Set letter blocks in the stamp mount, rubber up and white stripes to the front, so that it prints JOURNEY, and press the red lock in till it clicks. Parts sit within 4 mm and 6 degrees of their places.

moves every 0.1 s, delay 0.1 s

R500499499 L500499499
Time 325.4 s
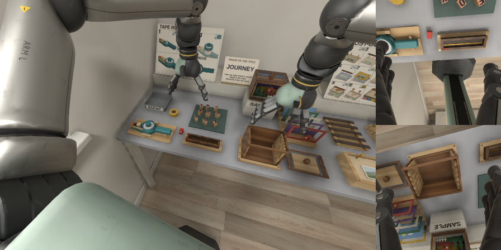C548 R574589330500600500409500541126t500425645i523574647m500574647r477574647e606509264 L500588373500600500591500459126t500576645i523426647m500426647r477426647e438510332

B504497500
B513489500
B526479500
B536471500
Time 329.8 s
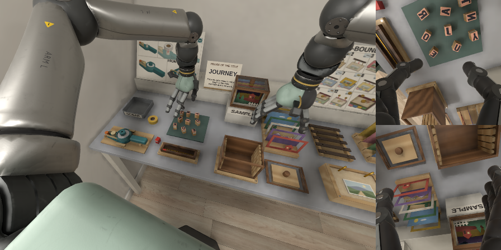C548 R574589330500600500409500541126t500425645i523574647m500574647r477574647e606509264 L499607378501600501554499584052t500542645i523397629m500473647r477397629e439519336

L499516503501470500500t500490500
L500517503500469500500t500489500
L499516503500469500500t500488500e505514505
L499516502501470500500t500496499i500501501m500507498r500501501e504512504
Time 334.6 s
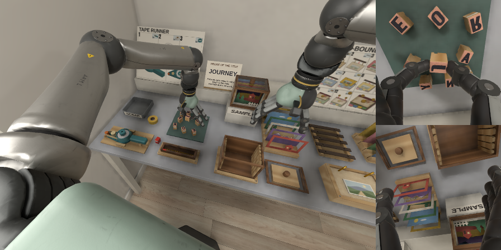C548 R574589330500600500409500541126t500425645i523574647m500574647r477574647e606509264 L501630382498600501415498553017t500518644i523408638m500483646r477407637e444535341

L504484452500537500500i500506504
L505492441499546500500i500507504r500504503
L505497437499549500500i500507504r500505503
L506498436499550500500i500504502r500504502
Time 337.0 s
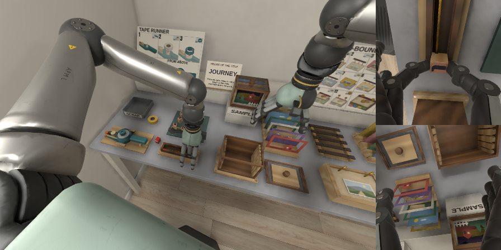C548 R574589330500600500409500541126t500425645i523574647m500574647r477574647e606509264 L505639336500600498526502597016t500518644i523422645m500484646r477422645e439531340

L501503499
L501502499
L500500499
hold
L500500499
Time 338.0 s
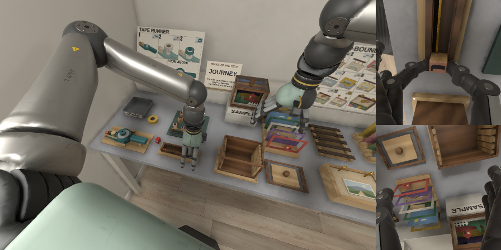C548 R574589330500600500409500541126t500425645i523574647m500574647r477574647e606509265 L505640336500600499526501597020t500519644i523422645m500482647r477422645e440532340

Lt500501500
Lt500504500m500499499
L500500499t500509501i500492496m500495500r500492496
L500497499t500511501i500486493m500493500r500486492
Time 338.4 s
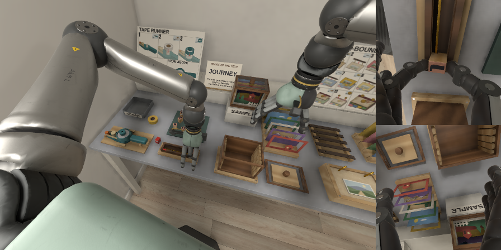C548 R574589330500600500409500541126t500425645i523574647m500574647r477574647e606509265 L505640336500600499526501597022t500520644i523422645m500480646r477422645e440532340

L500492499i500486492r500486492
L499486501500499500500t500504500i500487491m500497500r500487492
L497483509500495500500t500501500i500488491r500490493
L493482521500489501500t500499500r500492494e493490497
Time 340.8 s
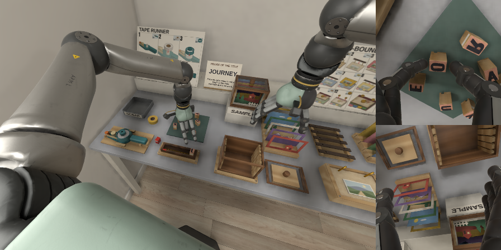C548 R574589330500600500409500541126t500425645i523574647m500574647r477574647e606509264 L495642372501600497464503593027t500524645i523399631m500479647r477400632e436537341

Lt500496500m500505500r500497497
Lt500496500
L500498499t500497499m500506498
L500492499t500489496i500501500m500518492r500499499
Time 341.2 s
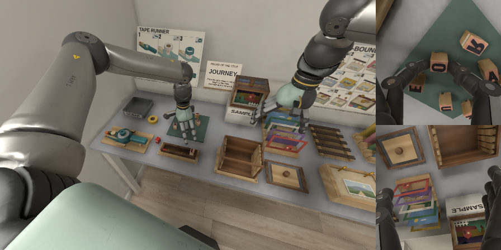C548 R574589330500600500409500541126t500425645i523574647m500574647r477574647e606509264 L495642372501600498464503593021t500521645i523400632m500482647r477401632e436537341

L500485498t500482493i500503503m500528486r500503502
L501477497500501500500t500482492i500506505m500528486r500505504
L502474493500503500500t500480491i500506504m500529485r500506504
L503477482500509500500i500506504r500504503
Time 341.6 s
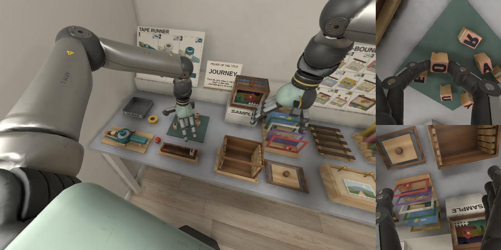C548 R574589330500600500409500541126t500425645i523574647m500574647r477574647e606509264 L495634371501600498466502594018t500519644i523406636m500484646r477408638e434533340

L505483469500515501500i500504503m500530485e498485496
L508490455500522500500i500506504e501488497
L511496445500528500500e502491498
L510499444499528500500i500502501r500501500e505494499
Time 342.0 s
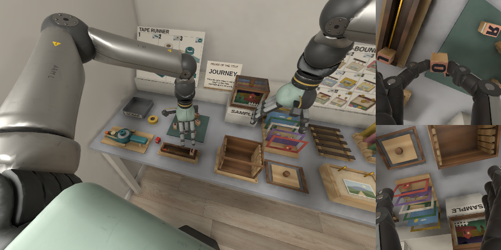C548 R574589330500600500409500541126t500425645i523574647m500574647r477574647e606509264 L498630354500600498496502600018t500519644i523413641m500484646r477410640e432528338

L509499450499525500500i500501501
L507499464499518500500i500502501
L504499477500512500500
L501500490i500500499
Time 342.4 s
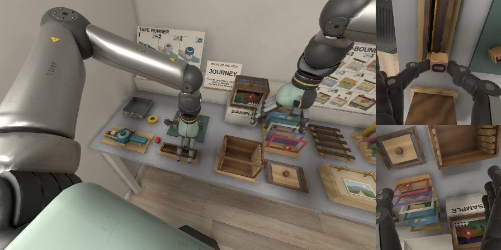C548 R574589330500600500409500541126t500425645i523574647m500574647r477574647e605509265 L501629338499600498525502597018t500519644i523415642m500484646r477416643e435526338

L500499497499501500500i500501500
L500499499499500500500i500502501
Li500505503
L500501499
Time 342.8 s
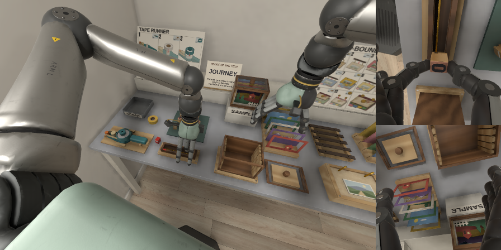C548 R574589330500600500409500541126t500425645i523574647m500574647r477574647e606509264 L501629337499600497526503596018t500519644i523417643m500484646r477416643e435526338

L498506499
L496512499499501500500
L497513499
L499512499
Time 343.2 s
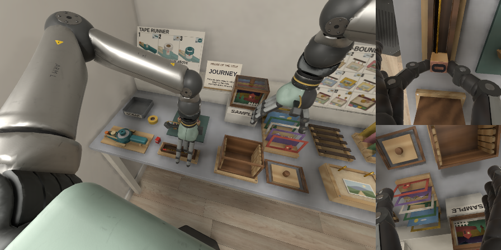C548 R574589330500600500409500541126t500425645i523574647m500574647r477574647e606509264 L500634337499600496527504596018t500519644i523420645m500484646r477417643e435529339

L501509499
L501507498
L501506498
L501506499501500500500
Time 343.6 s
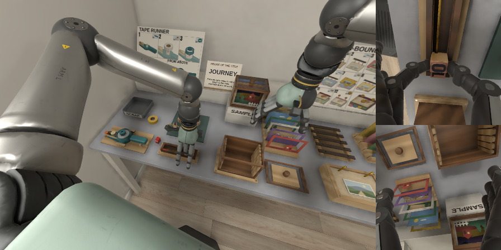C548 R574589330500600500409500541126t500425645i523574647m500574647r477574647e606509264 L500638337499600496527504596018t500519644i523420645m500484646r477417643e436531340

L501506499
L501504499
L500502499
hold
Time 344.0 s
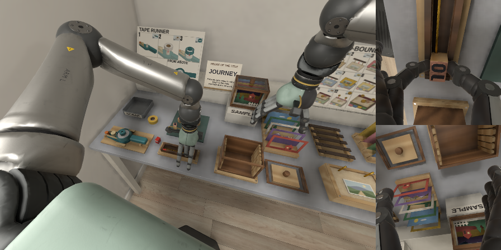C548 R574589330500600500409500541126t500425645i523574647m500574647r477574647e606509264 L501640337499600497527503596018t500519644i523420645m500484646r477417643e437532340

hold
L500501499t500490497m500516494r500497498
Lt500499500m500501500r500499500
Lt500501500m500499500
hold
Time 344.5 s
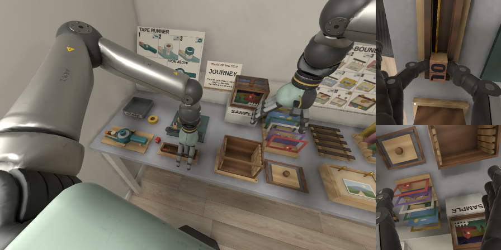C548 R574589330500600500409500541126t500425645i523574647m500574647r477574647e606509265 L501640337499600497527503596020t500519644i523420645m500482647r477417644e437532340

Lt500502500m500501499
Lt500503500i500499499m500500499
L500500499t500508501i500495497m500495500r500496497
L500498499t500511501i500487492m500493500r500489493
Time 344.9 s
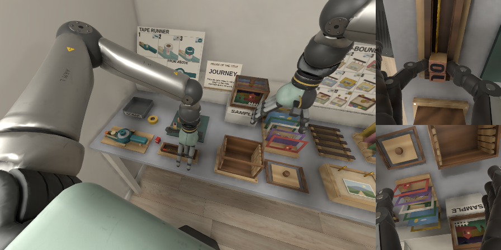C548 R574589330500600500409500541126t500425645i523574647m500574647r477574647e606509265 L501640337499600497527503596022t500520643i523420644m500480646r477416643e437532340

L500492499t500510501i500484490m500493500
L501486500t500504501i500487491m500496500r500489492e501490498
L502482507500496500500i500489492m500499500r500492493
L505482518500490500500t500499500i500493494r500493494
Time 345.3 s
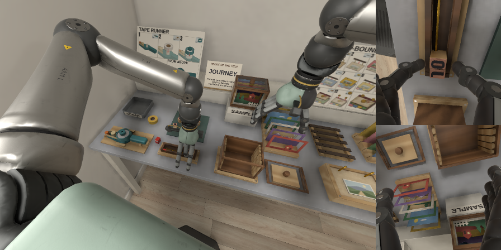C548 R574589330500600500409500541126t500425645i523574647m500574647r477574647e606509264 L501636337499600497527503596038t500529645i523404635m500473646r477404635e436529339

L509488535500481500500i500495496r500494495
L514495551500473500500t500498500i500498498m500501500
L517499563500467501500m500503500
L518500568501464501500t500492498i500500499m500513497r500502502e536511504
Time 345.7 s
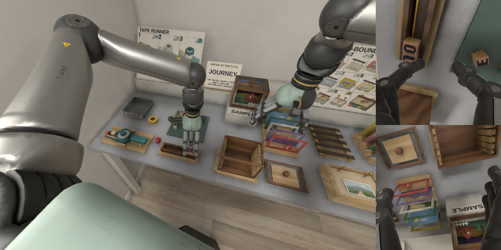C548 R574589330500600500409500541126t500425645i523574647m500574647r477574647e606510265 L506632355500600496494504600036t500528645i523399631m500474646r477397629e442531340

L517501564501466500500t500498500i500498498m500502500r500501500e540513503
L514503554502471500500t500493499i500499499m500508498r500501501e539514501
L510505538502479500500t500501501i500496496m500495502r500498498e533514500
L506505522501487500500m500496501e523514500
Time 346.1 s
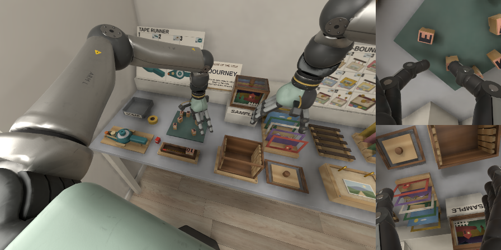C548 R574589330500600500409500541126t500425645i523574647m500574647r477574647e605509264 L513633381501600497449503586024t500523644i523401633m500481645r477400632e457536340

L502503510501494500500
Li500498498
hold
hold
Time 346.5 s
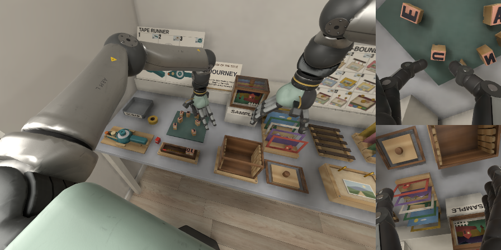C548 R574589330500600500409500541126t500425645i523574647m500574647r477574647e606509264 L514635385501600497443503582030t500524645i523402633m500477646r477399631e459538341

L500505498i500498498
L500512498501501500500
L499515498
L499514498
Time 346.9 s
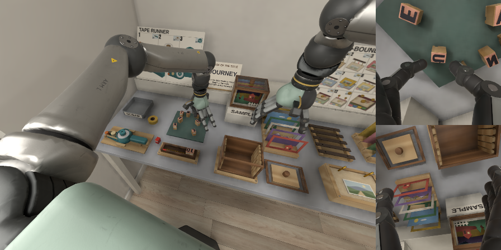C548 R574589330500600500409500541126t500425645i523574647m500574647r477574647e606510264 L514638385501600498443502582031t500525645i523404635m500476646r477399631e459540341

L499510498
L499506498t500498500i500493494m500501500r500498498
L500503499t500495500m500505500
hold
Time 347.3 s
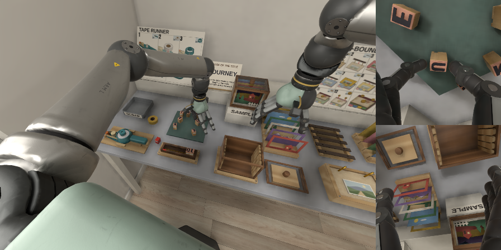C548 R574589330500600500409500541126t500425645i523574647m500574647r477574647e606509264 L514642385501600498443502582030t500524645i523403634m500477646r477399631e460543341

Lt500495500m500505500r500498498
Lt500495500m500505500
Lt500496499m500506498r500498498
L499498499t500489496i500501501m500518493r500501500
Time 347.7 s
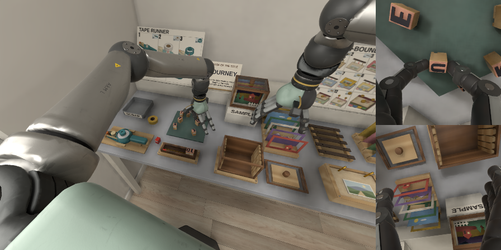C548 R574589330500600500409500541126t500425645i523574647m500574647r477574647e606509264 L514643385501600498443502582021t500520645i523399631m500481647r477400631e460543341

L499493499t500482492i500505504m500528486r500504503
L500485498t500482492i500507506r500506505
L499478496500501500500t500481492i500507506m500528487r500505504
L498474493500503500500t500480491i500506505m500529486r500503502
